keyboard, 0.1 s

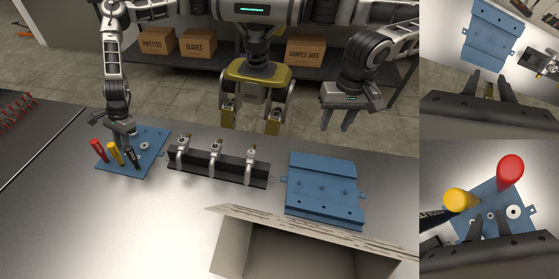R -358 595 541, -17 95 -26, -85 0 53, 29. L 293 441 437, 0 100 0, -99 0 12, 40. Base. Camera 1498, -6 73 68, 100 8 0

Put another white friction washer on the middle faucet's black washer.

R> f3
